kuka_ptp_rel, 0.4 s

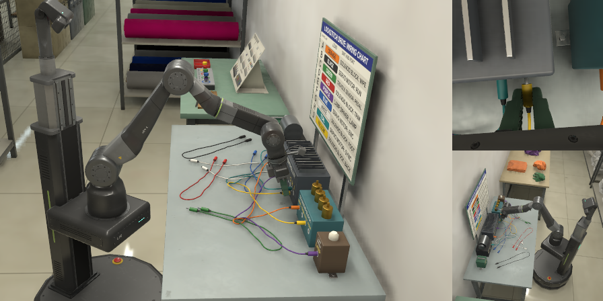R joints -29 44 66 1 53 -4, 660 260 53, 25 15 -96, 54 -84 0, 12. Torso joints 296. Base. Camera 1137 -1179 921, -40 81 -43, 88 47 5

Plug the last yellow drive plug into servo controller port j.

PTP_REL {A1 -0.08, A2 1.60, A3 -3.01, A4 -0.04, A5 1.44, A6 0.13}
GRIP(0.3)
SET_base({forward -0.3, left -0.2, turn_left -0.04})
